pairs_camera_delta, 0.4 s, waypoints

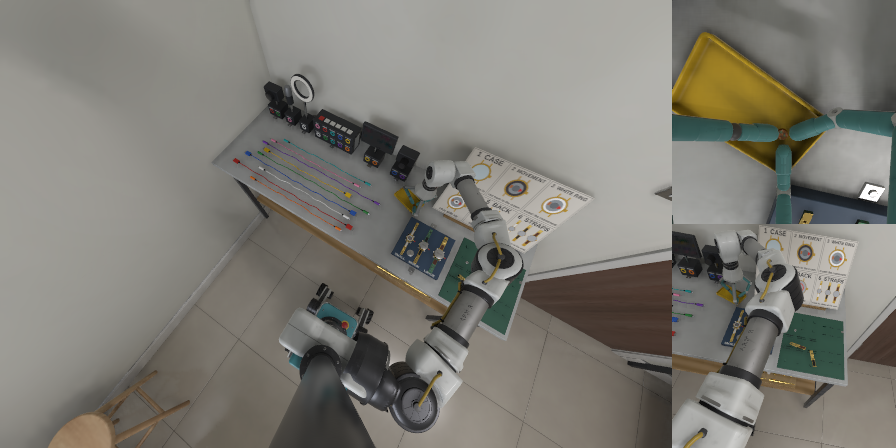R 365 -79 1062, 0 36 93, 69 68 -26, 13, tips 0 -13 166, 11 6 167, -12 7 167. Base. Camera 952, 0 -36 -93

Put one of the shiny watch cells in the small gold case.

position x=+3 y=+1 z=-12 rotation rx=+0.0 ry=-1.5 rz=-3.7 grip=+3 thumb thumb_x=+0 thumb_y=-1 thumb_z=+1 index index_x=+1 index_y=+1 index_z=+1 middle middle_x=-1 middle_y=+1 middle_z=+0 | base forward=+0 left=+0 turn_left=+0.0
